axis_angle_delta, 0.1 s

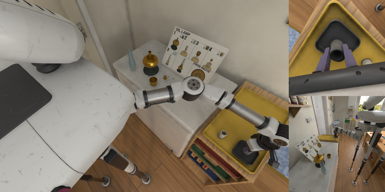R 549 -590 58, 0 0 -100, -68 73 0, 30. Base. Camera 131 -335 818, 40 42 -82, 62 -78 -9

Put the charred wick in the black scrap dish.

position: 0.0 0.0 -0.6; gripper: 2.4
base: 0.0 0.0 0.0
